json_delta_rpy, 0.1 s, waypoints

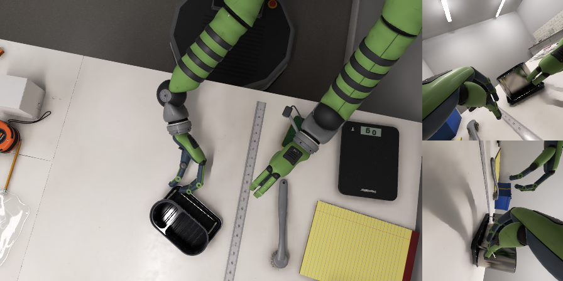R 833 -36 49, 85 -21 -48, 29 95 10, 19, tips 15 24 147, 23 58 144, 6 58 144. L 794 178 106, 54 -29 -79, -68 39 -61, 20, tips 15 -24 147, 23 -58 144, 6 -58 144. Camera 883 56 1029, -19 -3 -98, -20 98 1

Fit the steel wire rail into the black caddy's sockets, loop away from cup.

{"right": {"position": {"x": 11.4, "y": -3.8, "z": -7.2}, "rotation": {"roll": 0.4, "pitch": 0.2, "yaw": 0.5}, "grip": 0.17, "thumb": {"thumb_x": 0.1, "thumb_y": -0.2, "thumb_z": 0.0}, "index": {"index_x": 0.2, "index_y": -0.2, "index_z": 0.1}, "middle": {"middle_x": 0.0, "middle_y": 0.1, "middle_z": 0.1}}, "left": {"position": {"x": 0.1, "y": -0.9, "z": 0.7}, "rotation": {"roll": -0.4, "pitch": -0.6, "yaw": 0.0}, "thumb": {"thumb_x": 0.1, "thumb_y": 0.1, "thumb_z": 0.0}, "index": {"index_x": 0.0, "index_y": -0.1, "index_z": 0.0}, "middle": {"middle_x": 0.0, "middle_y": -0.2, "middle_z": 0.5}}}
